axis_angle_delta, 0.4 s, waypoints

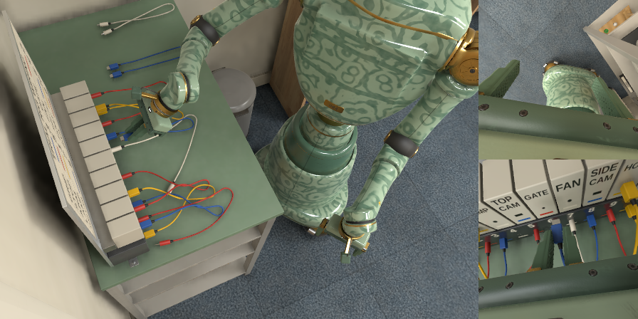R 528 -431 984, 56 -45 -70, -62 -79 1, 15. L 431 198 789, 0 0 -100, 0 -100 0, 110. Base. Camera 934 41 2041, -42 -16 -89, -50 87 8

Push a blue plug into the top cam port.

right position: 4.4 4.1 -1.0; rotation: 0.07 -0.16 0.98 2.5; gripper: 0.0
left position: 0.0 0.0 0.0; rotation: -0.97 -0.24 -0.02 0.1
base: 0.0 0.0 0.0
